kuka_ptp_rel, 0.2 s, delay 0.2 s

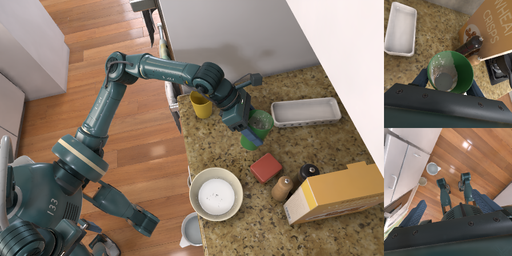R joints 138 9 -88 91 -42 97 -93, 286 38 124, 0 0 -100, 0 -100 0, 110. L joints -1 123 10 78 -59 61 -156, 500 545 149, 68 6 -73, 38 -88 28, 69. Torso joints 184. Camera 608 222 797, -36 32 -88, 81 57 -13

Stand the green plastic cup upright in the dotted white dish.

L: PTP_REL {A1 -10.19, A2 3.20, A3 -0.12, A4 -10.67, A5 -1.81, A6 -2.67, A7 2.42}
L: GRIP(65.4)
